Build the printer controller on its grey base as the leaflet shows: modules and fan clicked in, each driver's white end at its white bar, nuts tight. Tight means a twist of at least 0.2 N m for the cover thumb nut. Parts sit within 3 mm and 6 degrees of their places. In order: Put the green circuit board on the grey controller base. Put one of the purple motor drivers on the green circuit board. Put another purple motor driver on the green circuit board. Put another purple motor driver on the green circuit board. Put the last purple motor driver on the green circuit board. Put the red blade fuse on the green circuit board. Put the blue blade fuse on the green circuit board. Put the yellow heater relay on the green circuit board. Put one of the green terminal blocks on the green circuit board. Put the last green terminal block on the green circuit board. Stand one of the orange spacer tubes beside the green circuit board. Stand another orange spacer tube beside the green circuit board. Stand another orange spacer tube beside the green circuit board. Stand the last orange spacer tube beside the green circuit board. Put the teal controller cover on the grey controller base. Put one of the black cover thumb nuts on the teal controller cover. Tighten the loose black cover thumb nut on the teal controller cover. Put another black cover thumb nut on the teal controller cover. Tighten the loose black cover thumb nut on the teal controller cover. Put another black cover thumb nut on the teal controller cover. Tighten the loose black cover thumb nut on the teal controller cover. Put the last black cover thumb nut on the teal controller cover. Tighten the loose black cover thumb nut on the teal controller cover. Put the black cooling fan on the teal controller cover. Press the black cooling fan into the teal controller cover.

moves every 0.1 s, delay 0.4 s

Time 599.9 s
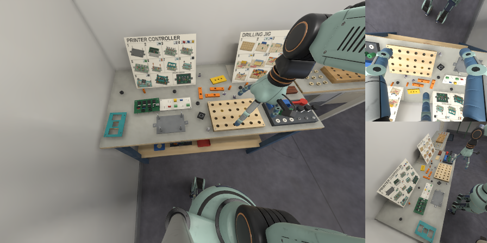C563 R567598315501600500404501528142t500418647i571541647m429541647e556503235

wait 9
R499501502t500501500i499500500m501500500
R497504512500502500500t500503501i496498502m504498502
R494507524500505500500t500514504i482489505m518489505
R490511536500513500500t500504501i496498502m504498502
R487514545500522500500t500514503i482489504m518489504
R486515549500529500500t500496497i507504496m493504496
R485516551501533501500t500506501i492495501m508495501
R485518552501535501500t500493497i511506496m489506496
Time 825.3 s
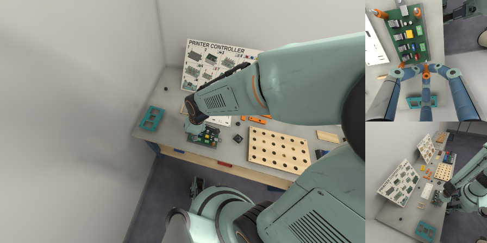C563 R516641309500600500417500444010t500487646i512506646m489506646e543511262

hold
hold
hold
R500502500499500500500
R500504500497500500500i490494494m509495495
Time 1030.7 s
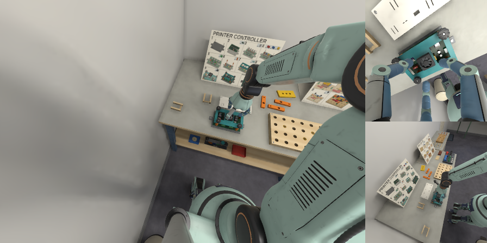C563 R570640337500600500523500403062t500461646i534519647m466519647e561518275

R500504500t500512500i490494500m510494500
R500504500t500512500i489494500m511494500
R500504500t500503499i497498499m503498499
R500503500t500511496i486492494m514492494
R500503500t500502499i497499499m503498499
R500504500t500511497i487493495m513493495
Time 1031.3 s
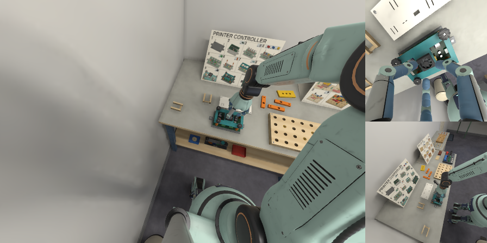C563 R570641337500600500523500403041t500473647i525514647m475514647e561518276

R500504501500500499500t500499502i502501503m498501503
R500504501t500503499i495497498m505497498
R500503500t500511495i486492492m514492492
R500503500t500497502i503502502m497502502
R500504500
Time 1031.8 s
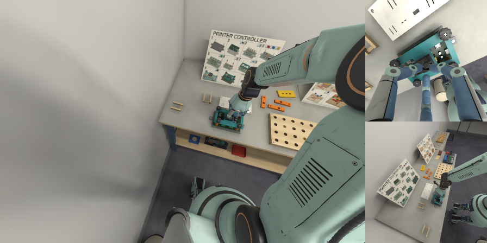C563 R570643337500600500523500403017t500483644i514508644m486508644e561519277

R500504500
R500504500t500497501
R500505500i502501501m498501501
R500505500
R500504500
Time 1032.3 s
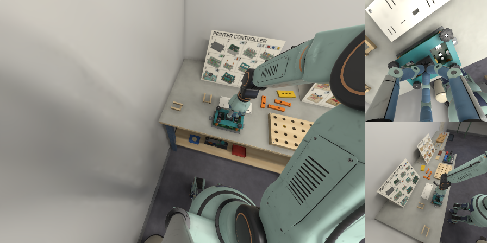C563 R570645337501600500523500403012t500485645i511507644m489506644e561520278

R500502499
R500501498
R500502498
R499502498
R499504498
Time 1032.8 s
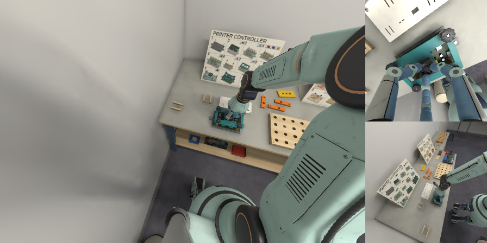C563 R570647337501600500523500403020t500482646i515509647m485509646e562521279

R500506499
R500508499m498502501
R500511500i500502501
hold
Ri500501501m499501501
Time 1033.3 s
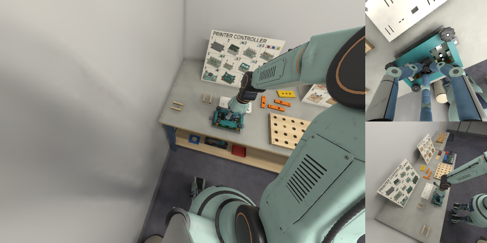C563 R570648337501600501523500403020t500482646i516508646m485508646e562520279

Rt500503499i495498498m504498499
Rt500507497i491495496m509495496
Rt500510496i487493494m513493494
Rt500510496i488493494m512492494
Rt500507498i494496497m506496497
R501503496t500492505i509506505m490506505
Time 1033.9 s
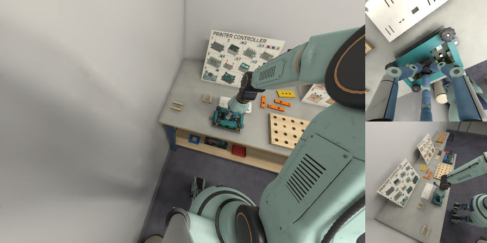C563 R570648338501600501523501403020t500482646i516509646m485509645e562521280

R501498497t500489506
R500495498t500488506
R500494500t500490504i505503502
hold
Rt500502499
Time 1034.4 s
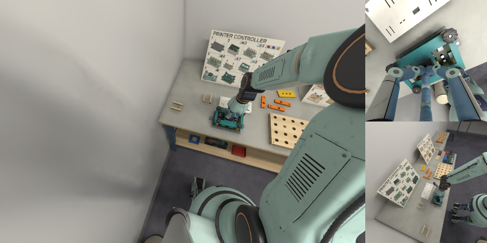C563 R570648338501600501523501403002t500489643i507503642m493503642e562521280

R500500500t500504498
R500499500500496500500t500492498i510506500m490506500
R500496500500488500500t500482499i518510500m482511500
R500496500500480500500
R500497500500473500500
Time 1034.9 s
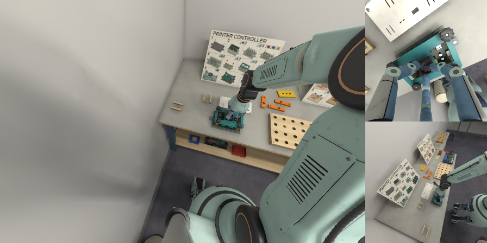C563 R570646337501600500523500403024t500477648i516509646m484509646e562520279

R500498500500470500500
R500498500500469500500
R500498500500469500500
R500498500500468500500
R500498500500468501500
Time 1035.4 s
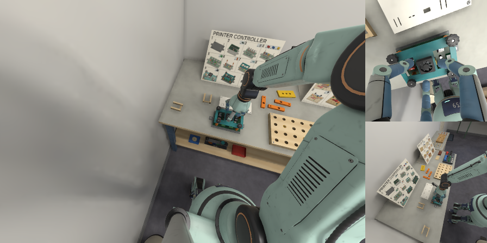C563 R570645337501600500549500413059t500462647i532518647m468519646e561519278

R500498500500469501500
R501498500500470500500
R500498500500469500500
R500498500500469500500
R500498500500469500500
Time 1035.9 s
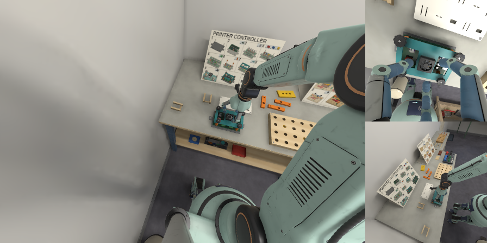C563 R570644337500600500590500455062t500461646i534519647m466520646e561519277

R500498500500476500500
R500499500500489500500
hold
hold
R500500500500500500500
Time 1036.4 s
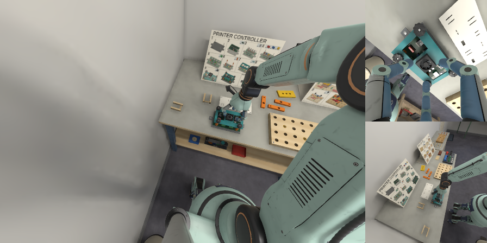C563 R570643337500600500599500513062t500461646i534519647m466520646e561519276

hold
R500505499t500502500i497499500m502498500
R500512498500500499500t500506499i493496499m507496499
R500516498t500502500i498499500m502499500
R500515499t500505499i494497499m506497499
R500513499t500499501i502501501m499501501
R500510500
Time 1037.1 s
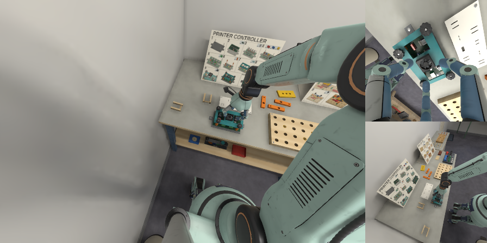C563 R570643337500600500597500523061t500462646i533519647m466520646e562519277

R500506500
R500503500t500499500i501501500
Rm499500500
hold
Rt500505500i495497500m505497500
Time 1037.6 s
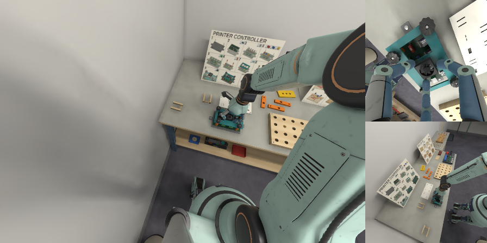C563 R570650336500600500597500523054t500465647i530517647m470517647e562522281

Ri496497500
Rt500505500i496497500
Rt500505500i495497500
Rt500506500i495498500m501499500
Rt500506500i495498500
Rt500506500i495497500
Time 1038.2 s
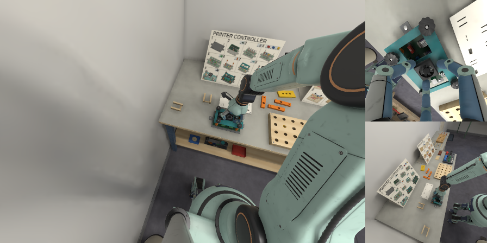C563 R570651337501600500597499523049t500467647i528516647m472516647e562522281

Rt500506500i495497500
Rt500501499
Rt500504499i497498499m504497499
Rt500508497i493496497m508495497
Rt500512496i489494495m512493495
